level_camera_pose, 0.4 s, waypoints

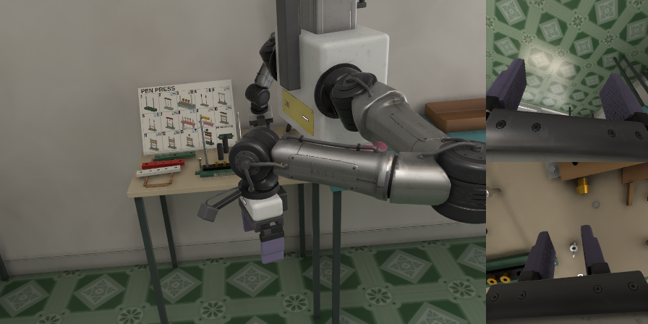R 21 747 1773, 6 97 24, 100 -7 2, 35. L -5 510 702, 0 100 0, -30 0 95, 94. Base. Camera 1628, -4 45 89, 100 8 0
R505687693506597524600493502035 L499627425500600500470500595094 B500500500

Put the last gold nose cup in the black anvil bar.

R513693696508594533598500478034 B501500500
